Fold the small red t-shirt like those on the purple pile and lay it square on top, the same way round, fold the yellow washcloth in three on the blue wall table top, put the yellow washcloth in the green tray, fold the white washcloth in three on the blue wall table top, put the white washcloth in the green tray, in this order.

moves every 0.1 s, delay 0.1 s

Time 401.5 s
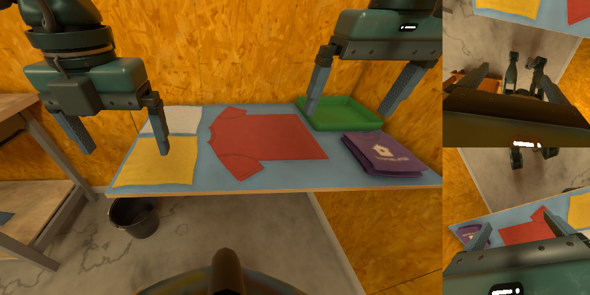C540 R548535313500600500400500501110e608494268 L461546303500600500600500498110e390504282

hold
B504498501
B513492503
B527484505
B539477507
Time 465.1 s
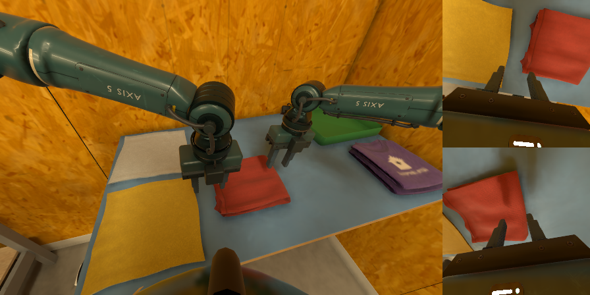C540 R540596342486599496596514523043e603529294 L491584313492599512597505523049e424507304

R501515499
R501521499
R500522499
R500522499
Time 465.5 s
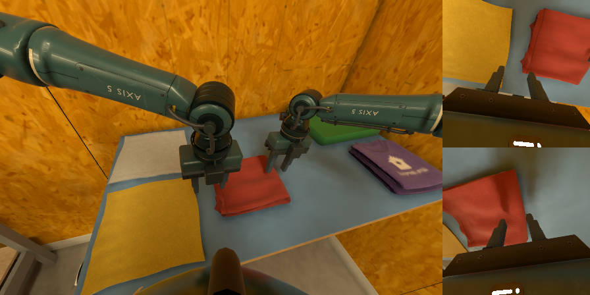C540 R540602341486599496596514523043e603531295 L491584313492599512597505523049e424507304

R500520499
R501514499
R500510500
R500506500
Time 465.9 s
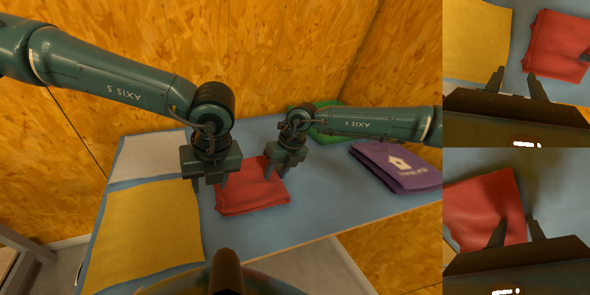C540 R540609341486599496596514523043e602535295 L491584313492599512597505523049e424507304

R500504500
hold
hold
hold
R499502500500500500493
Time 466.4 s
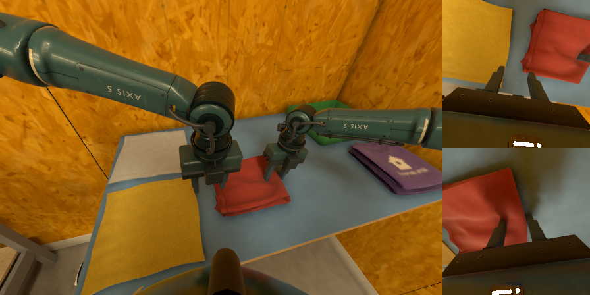C540 R540610341486599496596514523043e602535295 L491584313492599512597505523049e424507304

R497502499500500501487
R496502499
R497502499499500502492
R497502499499500503500
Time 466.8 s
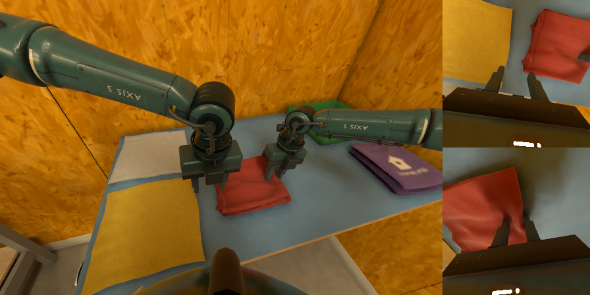C540 R539610341485599496596516523026e602536296 L491584313492599512597505523049e424507304

R498502499499500503494
R497502499499500503500
R497502499499500504491
R496502499499500506491
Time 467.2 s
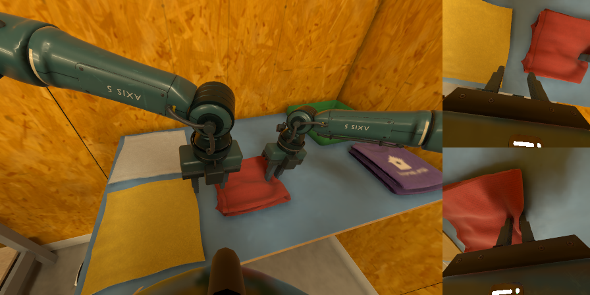C540 R537610341480598495595521523014e603537295 L491584313492599512597505523049e424507304

R496502499498500506495
R497503499498500506495
R497503499498500505500
Re501501499
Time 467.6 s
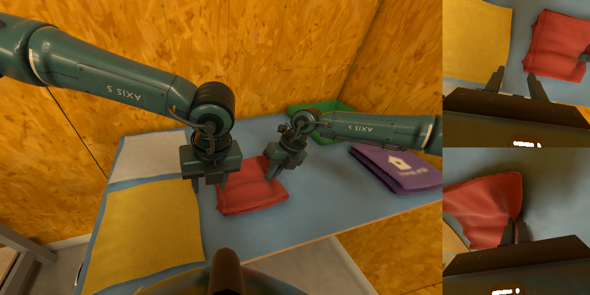C540 R536610340471596493593530522007e605539294 L491584313492599512597505523049e424507304

hold
hold
R499499499500500501500
R499495499500500502500
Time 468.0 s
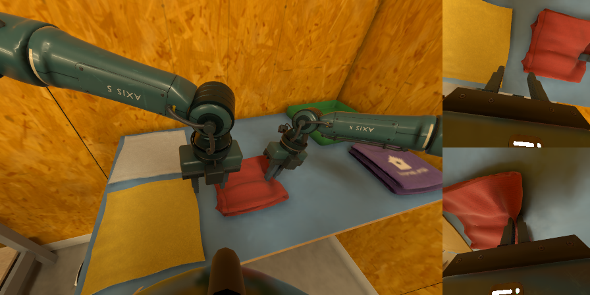C540 R536610340470595493592531522007e605539294 L491584313492599512597505523049e424507304

R498490499499500503500
R498485500499499504500
R498479500
R498476500500500502500
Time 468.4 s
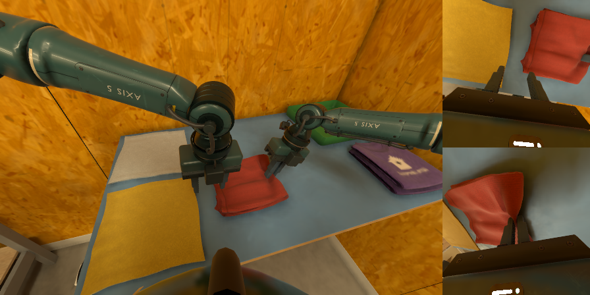C540 R535605340466594492591535522007e606538293 L491584313492599512597505523049e424507304

R497475499500500500500
R497476499500500498500
R496476499500500497500
R496475500500500497500e496484501
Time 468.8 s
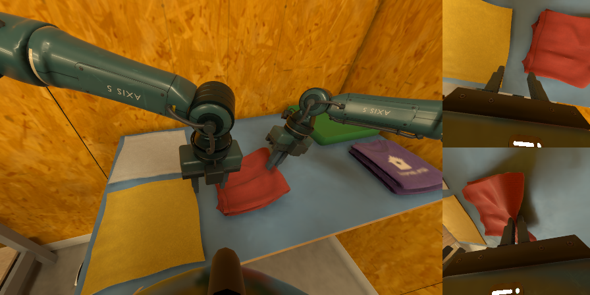C540 R534595340467594492591534522007e606534292 L491584313492599512597505523049e424507304

R497476500501500497500e496485501
R497476500501500497500e496486501
R497476499501500496500e494485502
R497476500501500494500 L500501500
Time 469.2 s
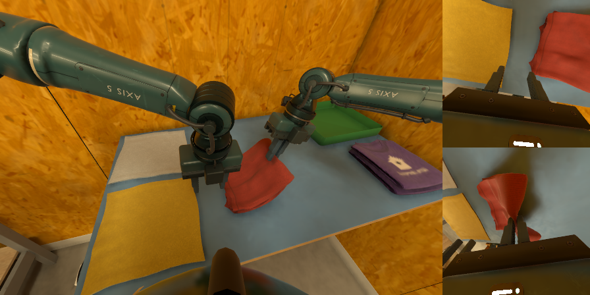C540 R533585339471595493593530523007e605529292 L491584313492599512597505523049e424507304

R498476499501500493500
R498476500502500493500
R498475500502500493500
R498475500502500493500
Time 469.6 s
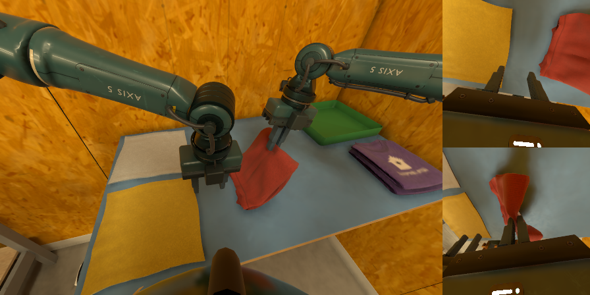C540 R532575339480598495595521523007e601522293 L491585313492599512597505523049e424507304

R499476499501500493500
R499476500501500493500
R499476500501500494500
R500475500501500496500
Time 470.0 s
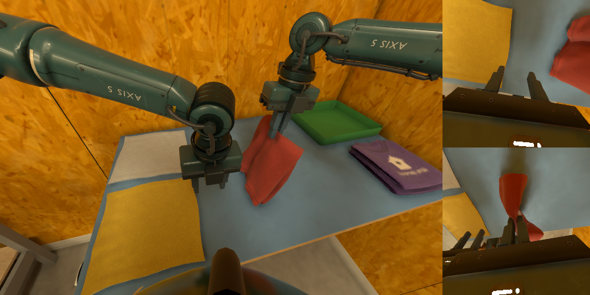C540 R531565339490599497597511524007e597515294 L491585313492599512597505523049e424507304

R500476500501500496500
R500475500501500496500
R499475500501500496500
R500475500501500497500e492485497
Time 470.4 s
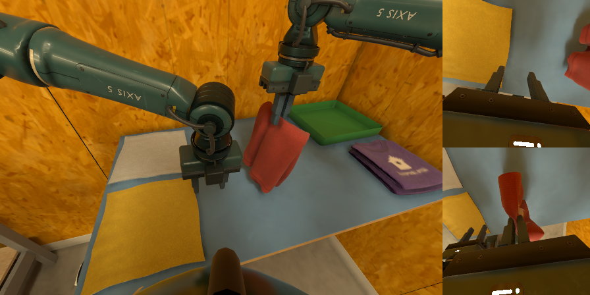C540 R531555339495600498597505524007e593510294 L491585313492599512597505523049e424507304

R501478500501500497500e492486497
R501482500
R500487500500500498500
R500491500
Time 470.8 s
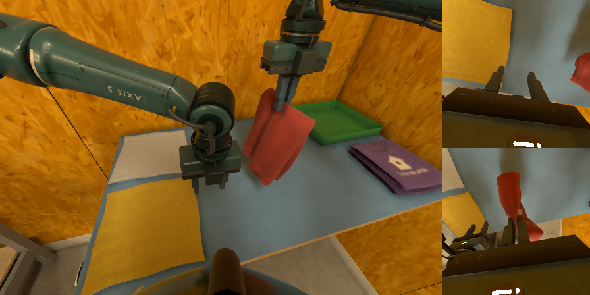C540 R531546339499600500597501524007e590505293 L491585313492599512597505523049e424507304

R500495500
hold
hold
hold
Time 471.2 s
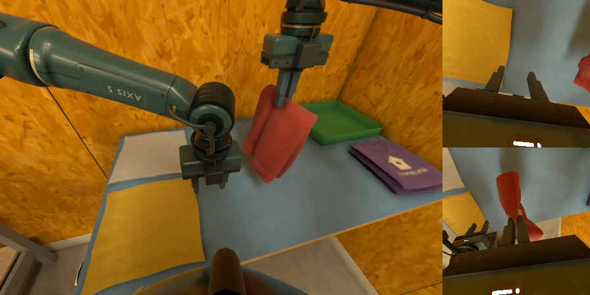C540 R531544339500600499597501524007e589503293 L491585313492599512597505523049e424507304

hold
hold
hold
hold
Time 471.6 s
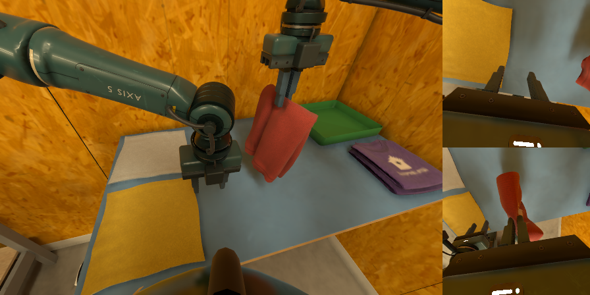C540 R531544339500600500597501524007e589503293 L491585313492599512597505523049e424507304

hold
hold
hold
hold
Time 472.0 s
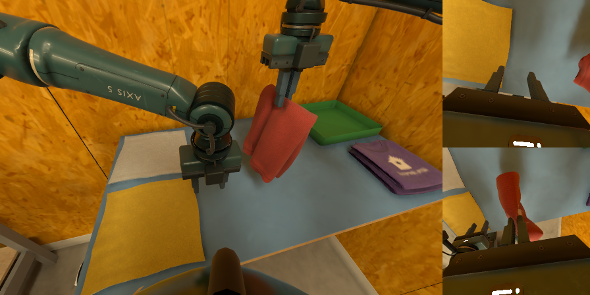C540 R531544339500600500597501524007e589503293 L491585313492599512597505523049e424507304

hold
hold
hold
hold
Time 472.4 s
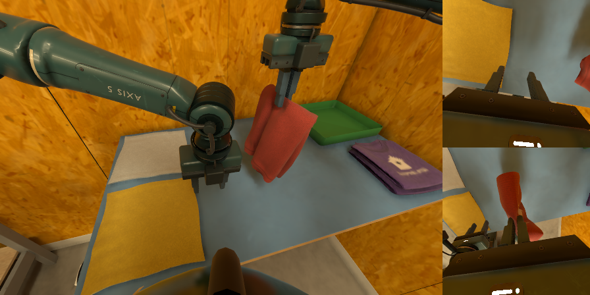C540 R531544339500600499597501524007e589503293 L491585313492599512597505523049e424507304

hold
hold
hold
hold
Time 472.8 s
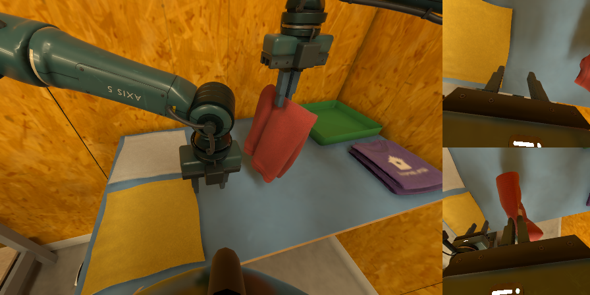C540 R531544339500600500597501524007e589503293 L491585313492599512597505523049e424507304

hold
hold
hold
hold
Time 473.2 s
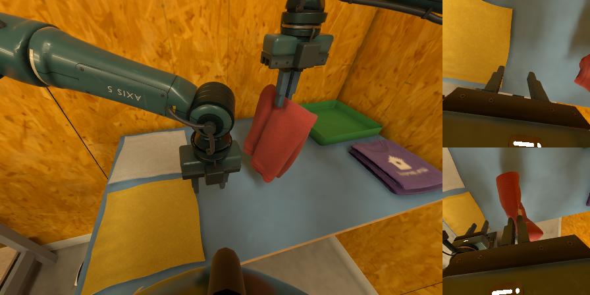C540 R531544339500600500597501524007e589503293 L491585313492599512597505523049e424507304

hold
B500498500
B502494500
B503488500
B505481500
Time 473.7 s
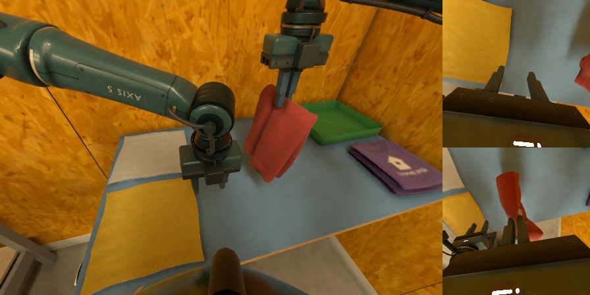C540 R531544339500600500597500524007e590503293 L491585313492599512597505523049e424507304

B506476500
B508471500
B509467500
B510465500
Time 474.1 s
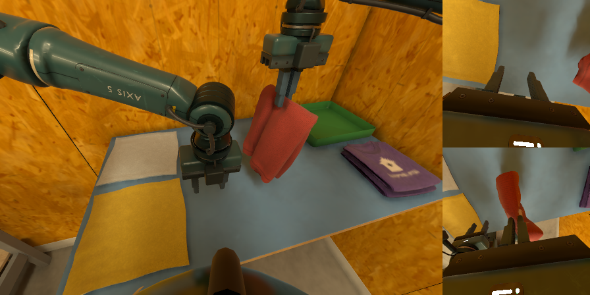C540 R531544339500600500597500524007e590503293 L491585313492599512597505523049e424507304

B510464501
B509463501
B509465500
B509467500
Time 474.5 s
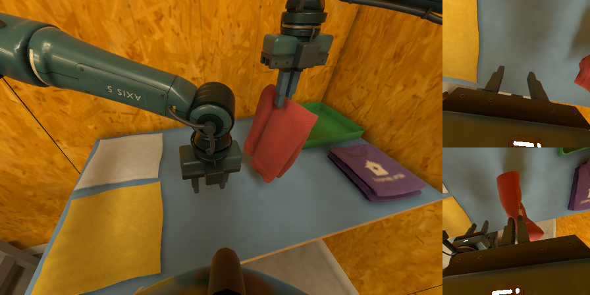C540 R531544339500600499597501524007e589503293 L491585313492599512597505523049e424507304

B508471500
B506475500
B505481500
B503487500
